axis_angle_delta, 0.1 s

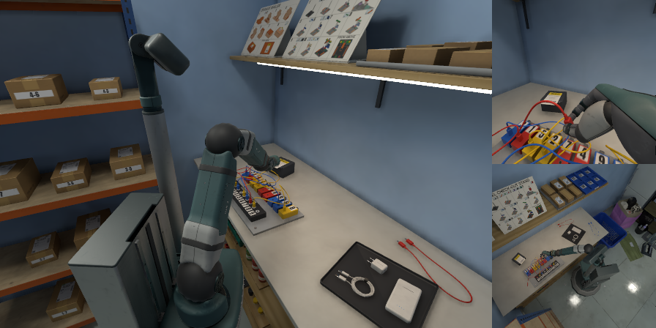R 228 658 193, -30 62 -73, 82 55 13, 1, tips 15 36 124, 16 58 125, 7 45 63. Base. Camera 219 -406 742, -8 89 -45, 100 7 -3

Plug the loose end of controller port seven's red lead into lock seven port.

position: -0.3 0.6 -3.5; rotation: 0.25 0.89 -0.38 2.5; gripper: 0.0; thumb: 0.2 1.4 -0.5; index: 0.3 -1.4 -0.5; middle: 0.0 0.0 0.0
base: 0.0 0.0 0.0
